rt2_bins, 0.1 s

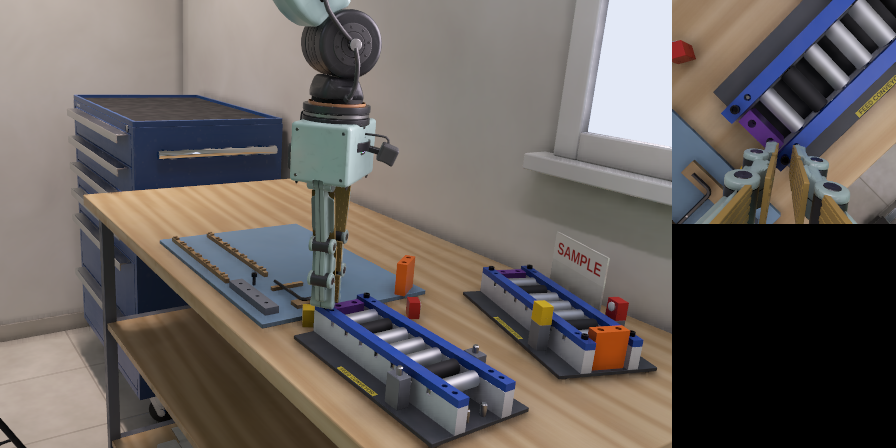R 923 -216 79, 0 0 -100, -80 -60 0, 15. Base. Camera 421 -951 429, 55 79 -27, 83 -56 6

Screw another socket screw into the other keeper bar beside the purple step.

0 128 128 128 128 128 160 234 128 128 128
